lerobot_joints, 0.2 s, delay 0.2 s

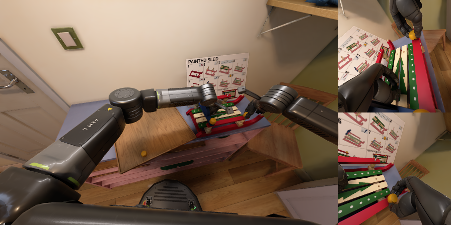R joints 64 70 -65 118 44 -86 81, 457 -371 134, 0 1 -100, 82 -57 0, 20, tips 13 30 124, 24 65 125, 5 65 125, -10 41 57, -21 40 52. L joints 80 -8 -92 65 57 -54 38, 498 -213 79, 0 0 -100, -71 70 0, 15, tips 15 -32 124, 24 -62 125, 7 -62 125, -10 -40 66, -21 -39 60. Torso joints 295. Base. Head 3 49. Camera 86 3 580, 63 4 -77, 5 -100 0
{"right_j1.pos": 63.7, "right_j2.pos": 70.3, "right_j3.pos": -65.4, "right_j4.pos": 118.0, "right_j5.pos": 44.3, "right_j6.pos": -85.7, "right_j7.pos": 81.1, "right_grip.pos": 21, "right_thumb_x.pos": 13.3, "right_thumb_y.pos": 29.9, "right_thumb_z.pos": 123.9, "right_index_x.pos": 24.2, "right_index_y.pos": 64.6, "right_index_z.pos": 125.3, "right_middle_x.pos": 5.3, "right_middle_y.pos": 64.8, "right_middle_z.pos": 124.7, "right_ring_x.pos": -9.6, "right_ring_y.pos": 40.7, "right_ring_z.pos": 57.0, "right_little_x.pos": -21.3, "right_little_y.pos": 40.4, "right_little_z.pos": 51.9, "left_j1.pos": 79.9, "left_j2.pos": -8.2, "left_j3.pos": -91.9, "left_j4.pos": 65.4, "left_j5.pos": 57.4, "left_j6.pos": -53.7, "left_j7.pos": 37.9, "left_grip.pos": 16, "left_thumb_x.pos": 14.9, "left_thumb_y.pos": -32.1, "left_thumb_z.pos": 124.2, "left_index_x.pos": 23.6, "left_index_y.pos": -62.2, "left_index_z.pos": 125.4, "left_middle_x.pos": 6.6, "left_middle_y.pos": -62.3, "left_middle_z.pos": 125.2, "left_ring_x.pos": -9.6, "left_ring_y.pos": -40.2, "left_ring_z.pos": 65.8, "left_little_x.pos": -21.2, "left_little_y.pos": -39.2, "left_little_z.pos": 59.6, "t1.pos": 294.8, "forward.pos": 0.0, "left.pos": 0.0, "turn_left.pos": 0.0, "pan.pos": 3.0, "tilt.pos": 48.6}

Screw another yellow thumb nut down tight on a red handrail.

{"right_j1.pos": 64.4, "right_j2.pos": 65.0, "right_j3.pos": -64.8, "right_j4.pos": 115.2, "right_j5.pos": 42.6, "right_j6.pos": -98.1, "right_j7.pos": 92.8, "right_grip.pos": 5, "right_thumb_x.pos": 18.5, "right_thumb_y.pos": 59.3, "right_thumb_z.pos": 112.0, "right_index_x.pos": 21.3, "right_index_y.pos": 48.6, "right_index_z.pos": 119.7, "right_middle_x.pos": 5.2, "right_middle_y.pos": 53.1, "right_middle_z.pos": 119.9, "right_ring_x.pos": -10.1, "right_ring_y.pos": 43.0, "right_ring_z.pos": 55.8, "right_little_x.pos": -21.4, "right_little_y.pos": 41.8, "right_little_z.pos": 50.7, "left_j1.pos": 78.4, "left_j2.pos": -8.1, "left_j3.pos": -93.1, "left_j4.pos": 65.3, "left_j5.pos": 55.7, "left_j6.pos": -52.5, "left_j7.pos": 38.9, "left_grip.pos": 26, "left_thumb_x.pos": 16.9, "left_thumb_y.pos": -22.5, "left_thumb_z.pos": 126.3, "left_index_x.pos": 23.6, "left_index_y.pos": -62.4, "left_index_z.pos": 125.7, "left_middle_x.pos": 5.6, "left_middle_y.pos": -62.3, "left_middle_z.pos": 125.2, "left_ring_x.pos": -10.0, "left_ring_y.pos": -40.4, "left_ring_z.pos": 65.2, "left_little_x.pos": -20.9, "left_little_y.pos": -39.0, "left_little_z.pos": 59.1, "t1.pos": 294.2, "forward.pos": 0.0, "left.pos": 0.0, "turn_left.pos": 0.0, "pan.pos": 3.0, "tilt.pos": 48.6}
